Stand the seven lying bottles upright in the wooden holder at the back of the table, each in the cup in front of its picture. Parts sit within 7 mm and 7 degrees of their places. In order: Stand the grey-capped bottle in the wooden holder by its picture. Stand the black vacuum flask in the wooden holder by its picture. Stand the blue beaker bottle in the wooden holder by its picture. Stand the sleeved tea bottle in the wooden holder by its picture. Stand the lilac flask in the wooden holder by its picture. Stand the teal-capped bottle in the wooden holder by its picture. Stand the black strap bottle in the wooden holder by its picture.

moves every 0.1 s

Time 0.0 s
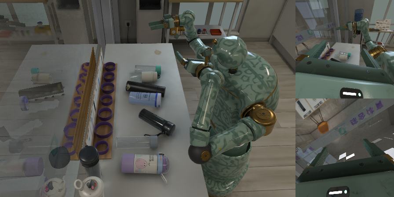C545 R504658558402516487508470405110e580705604 L547649479468506594592527529110e554699379

R501499500 L501500500
R501497500 L501498500
R502492500e497496500 L502492500e504490497
R503486501500500501500e496491500 L503485501500500501500e508482495
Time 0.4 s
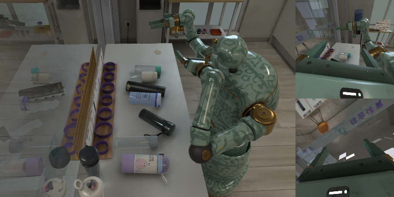C545 R504655558402516487508470405110e579704604 L547647479468506594592527529110e554697378

R504479501e497484500 L504480501e511478496
R502475500e496478501 L503476500e511475497
R501474500e497475501 L501474500e511473497
R501475500e499476501 L500476500e510475498
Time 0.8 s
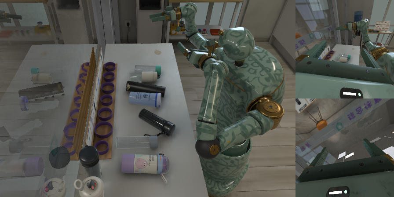C545 R505645558402515487508470405110e578696604 L548637479468506594591528529110e559686377

R501479500e501479501 L500479500e510479499
R501480500e502479501 L501480500e510480499
R501479500e502479501 L501480500e510479499
R500479500e502478501 L501479500e510478499
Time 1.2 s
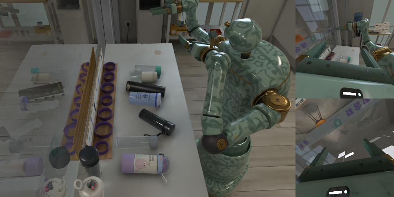C545 R505636558402515487508470405110e578686605 L548628479468506594591528529110e563677377

R500479500e502478501 L500479500e510478499
R500479500e503478501 L499479499e510479499
R500478500e502477501 L500478499e510478499
R500479500e502477501 L500479500e509478499
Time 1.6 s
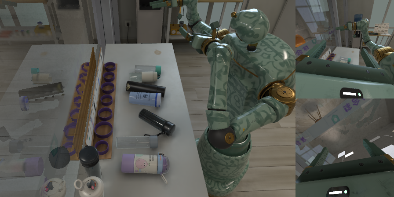C545 R504627558402516487508470405110e579676605 L548618479468506594591528529110e567668376

R500480499e502478501 L500480500e508478499
R500482499e501480500 L499481500e508480499
R500481500e500480500 L499481499e508480499
R499483500e500482500 L499483499e508481498
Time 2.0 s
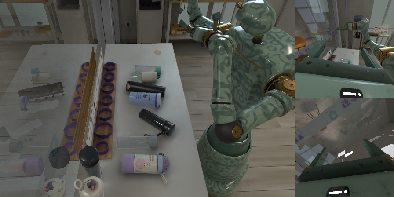C545 R504619558402516487508470405110e580667605 L547610479468506594591528529110e571659376

R499488500500500499500e501487499 L499488499500500499500e508485498
R499495499e500494498 L499495500e506492498
Re499500499
hold
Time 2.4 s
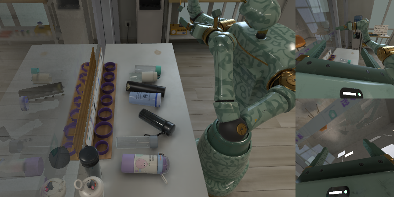C545 R504617558402516487508470405110e580664605 L547609479468506594592527529110e573655375

hold
hold
hold
hold
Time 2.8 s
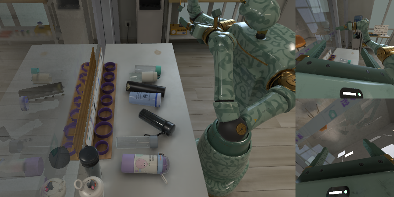C545 R504617558402516487508470405110e579664605 L547608479468506594592527529110e573655375

Re504497502
Re506495503
R497501495501495500470
R489504485503484501500
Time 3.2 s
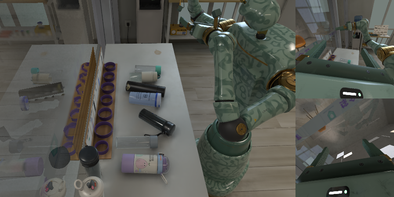C545 R502617556403517482513471405090e581663606 L547608479468506594592527529110e573655375

R480508473504473503500
R475513463503464504500
R475515457502461506500
R477517457500463506500
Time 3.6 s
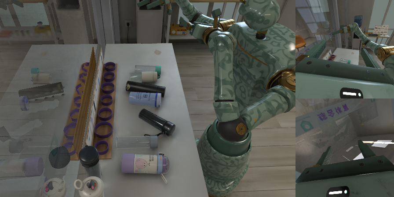C545 R492624540424513437560477423080e579666604 L547608479468506594592527529110e573655375

R480518459498467506500
R484518464496473505500
R487518470496479504500
R489518473496483503500e477503489
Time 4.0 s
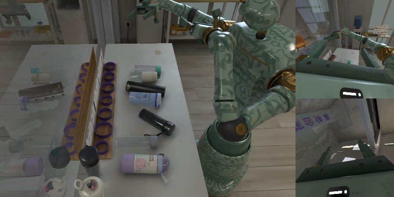C545 R486632526451506413585478451080e572660603 L547608479468506594592527529110e573655375

R489523467494483502500e467524478
R488532456492481500500
R490539449491484499500
R493542448491489497500
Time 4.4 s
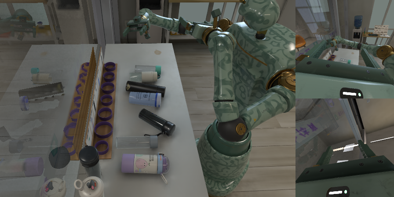C545 R481646507474494404593474476080e558674590 L546609479468506594592527529110e573655375

R498544451491496496500
R501546453492501495500
R504548455494506495500
R506548456495510495500
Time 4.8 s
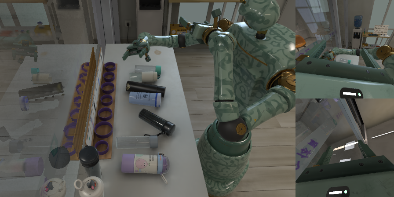C545 R482666486470486406591465477080e556691578 L546608479468506594592527529110e573655375

R508549457497514494500
R510548458499518495500
R511541464500518496500
R511530473500514497500e482475509
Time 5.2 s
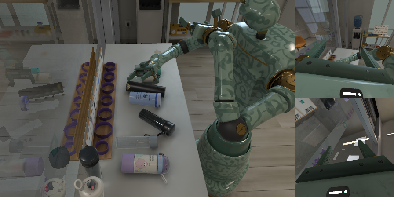C545 R487684469448487416580458457080e560698573 L547608479468506594592527529110e573655375

R508524481501513497500e477472506
R506525485503513497500e482486495 L500500500
R508532479506517496500e487503480
R513541471509522494500
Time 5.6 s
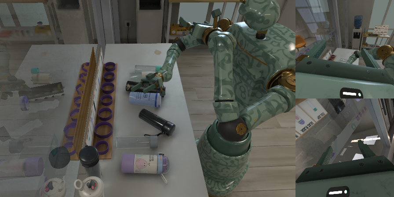C545 R490695462433492426569457442080e552693570 L546608479468506594592527529110e573655375

R517547466513526491500
R520549466516527487500
R522547467519526484500
R523546468522524480500
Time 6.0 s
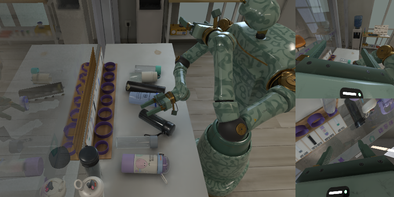C545 R499717446411523462530467410080e555708543 L546608479468506594592527529110e573655375

R524543469524520476500
R525541470524516471500
R524535473521510470500e521496427
R521526478517505472500e512488444
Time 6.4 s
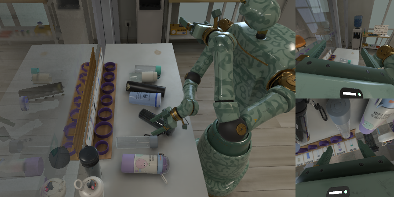C545 R509733434424564493504494400080e567713510 L547608478468506594592527529110e573655375

R513515487510502481500
R506506495504500491500
R501501500501500498500
hold
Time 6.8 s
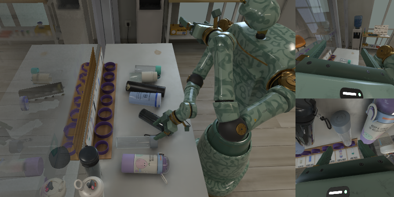C545 R511736432432573499503501400080e569710500 L547608479468506594592527529110e573655375

R500499500
R498507500
R493520500499500499500
R491534500
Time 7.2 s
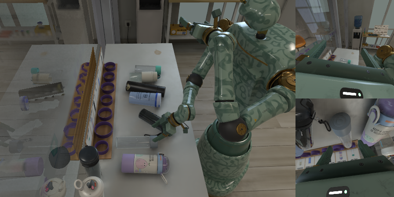C545 R509742431433574498503500400080e568710501 L547608478468506594592527529110e573655375

R491544500500499499500
R494542501500499499500
R497534501
R500526500
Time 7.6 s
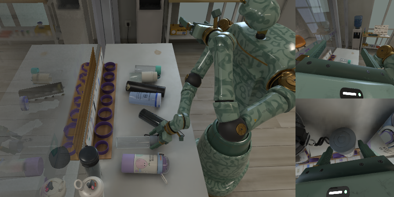C545 R507758431434575498503501400080e566709501 L546608478468506594592527529110e573655375

R501519500
R501512500
hold
hold
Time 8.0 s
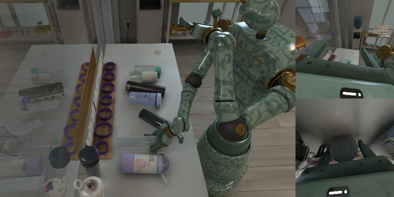C545 R507763431434575498504500400080e566708500 L546608478468506594592527529110e573655375

R500499500500500500460
R500500501500500500460
R500500500500500500460
hold
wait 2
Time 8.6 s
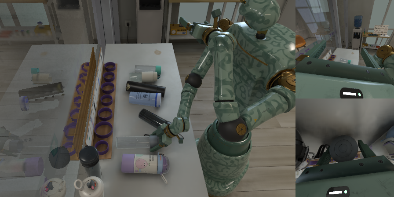C545 R507763431434575498503500400076e566708500 L546608478468506594592527529110e573655375

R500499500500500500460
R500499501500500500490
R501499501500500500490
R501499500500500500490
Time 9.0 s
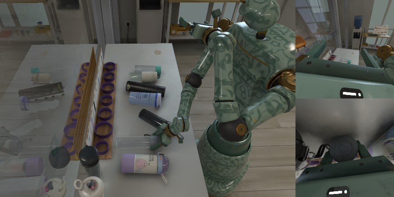C545 R507763431434575498504500400066e566708500 L546608478468506594592527529110e573655375

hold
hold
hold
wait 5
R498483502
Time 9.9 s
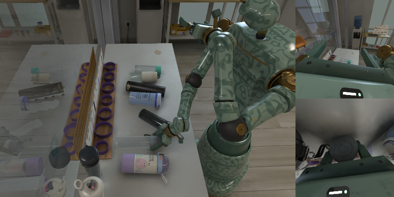C545 R507762431434575498504501400066e566708500 L546608478468506594592527529110e573655375

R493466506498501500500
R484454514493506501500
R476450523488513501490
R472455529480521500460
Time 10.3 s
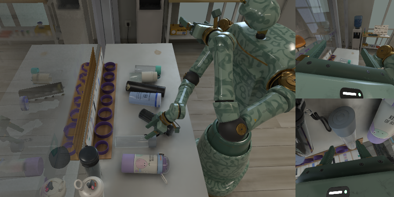C545 R499743438433575496491487401059e564710506 L547608478468506594592527529110e573655375

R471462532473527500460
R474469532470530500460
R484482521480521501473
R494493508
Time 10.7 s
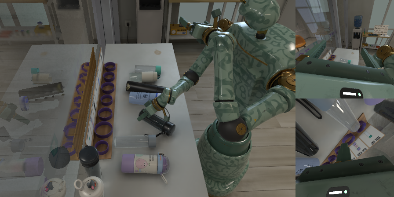C545 R490732449432573494460456420000e565712511 L546608479468506594592527529110e573655375

hold
R500499500500500500500
hold
R503500499501499500540
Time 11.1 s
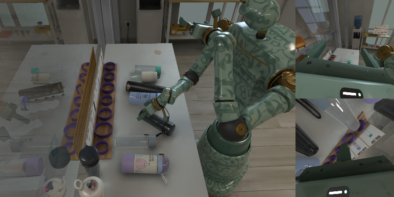C545 R490732449432573494460456420000e565712511 L546608479468506594592527529110e573655375

R512502491506494500540
R523504481513488500540
R531506474524479500540
R535507471531472500531
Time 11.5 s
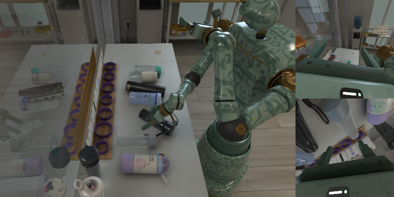C545 R500734440433574497481479404083e566712507 L547608479468506594592527529110e573655375

R533506473527475499500
R528505478519482499500
R516502488509491499500
R506500496
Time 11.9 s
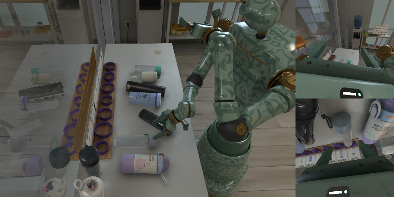C545 R510736433433575500503502400083e568710501 L547608478468506594592527529110e573655375

hold
hold
R495513499499499501500
R490526499499499502500
R488538499499499502500
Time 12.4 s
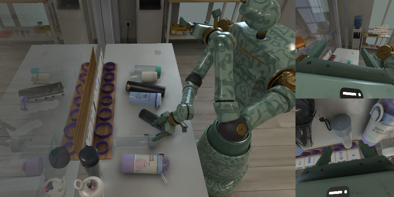C545 R509740432433574499504502400083e566709502 L547608478468506594592527529110e573655375

R490542499498498502500
R494538500
R498530501
R500522500
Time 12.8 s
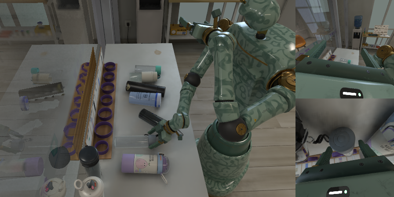C545 R505758432431573497505500400083e565709502 L546608479468506594592527529110e573655375

R500516500
R500508500
hold
hold
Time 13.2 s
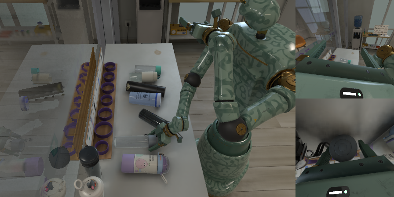C545 R505762432431573496505500400083e565708502 L546608478468506594592527529110e573655375

R501500500500500500460
R500500500500500500460
R500500500500500500460
R500499500500500500490
R501499500500500500490
R501499500500500500490
hold
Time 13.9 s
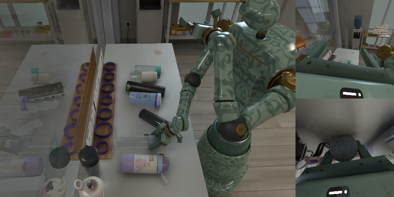C545 R505762432432573497505500400066e565708501 L546608478468506594592527529110e573655375

hold
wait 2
R497484502
R493467505499501500500
R484455514494506500500
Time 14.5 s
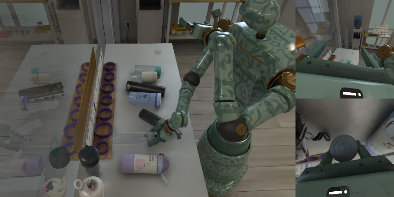C545 R504756433432573496505500400066e564709503 L546608478468506594592527529110e573655375

R476450523487513500500
R472454529480520501500
R473462531474526501500
R475469531470530500500
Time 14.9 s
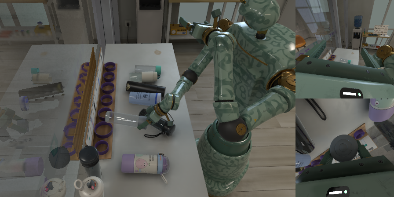C545 R491735445431572494473467410066e562711510 L546608478468506594592527529110e573655375

R477472530469531500500
R478475530468532500500
R478476531468532500500e504504503
R478476533468531500500e504502501
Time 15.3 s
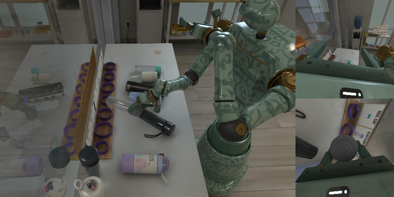C545 R481724458430571492439434456066e565713512 L546608478468506594592527529110e573655375

R478477533468531499500e504501496
R479478533468531498500
R480480533468531498500
R479480534468531498500
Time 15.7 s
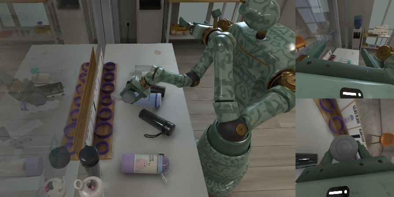C545 R472715473429570491430432522066e566712509 L546608478468506594592527529110e573655375

R478481535468531498500
R478482535468530498500
R478483535468530497500e486490498
R477484537469530496500e482488502
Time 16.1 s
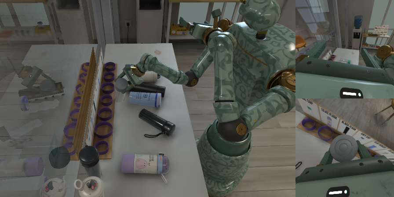C545 R462708488428569489450460577066e563709505 L547608478468506594592527529110e573655375

R474485540471528496500
R469487545474524497500
R465491547480519498500
R466497542488512499500
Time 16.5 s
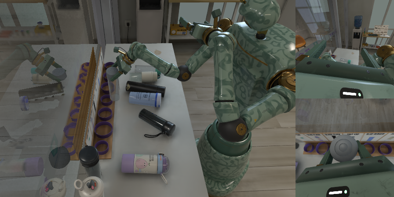C545 R447704507429569488478494597066e552701508 L546608478468506594592527529110e573655375

R473502532496505500500
R485502518
hold
R500499500
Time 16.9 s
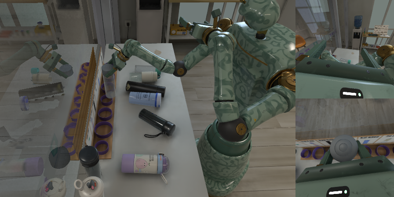C545 R441705513428569489480495598066e546698514 L546608479468506594592527529110e573655375

hold
hold
hold
hold
R493501499499500500500
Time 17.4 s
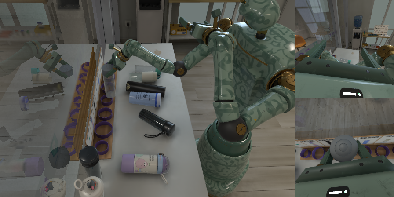C545 R441705513428569489480495598066e546698514 L546608478468506594592527529110e573655375

R484503498498501499500
R481507498498502499500
R484511498
R491512499
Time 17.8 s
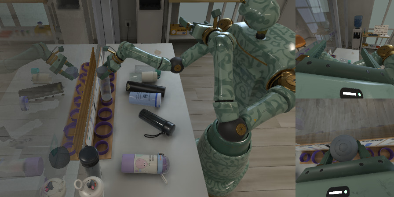C545 R434709512429569489482497598066e542693516 L546608478468506594592527529110e573655375

R498511500
R501513500
R501514500
R501513500
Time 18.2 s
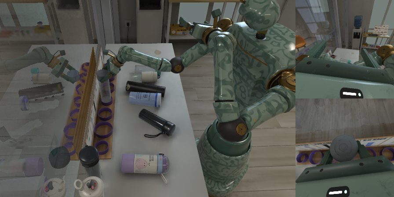C545 R433715512429569488482497598066e543695518 L546608479468506594592527529110e573655375

R501512500
R500508500
R501505500
R501502500
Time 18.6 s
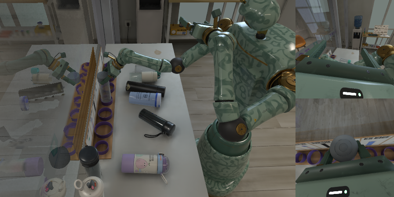C545 R434718512428569488482497598066e543696518 L547608479468506594592527529110e573655375

hold
R500502500500500499500
hold
hold
R500499500500500500500
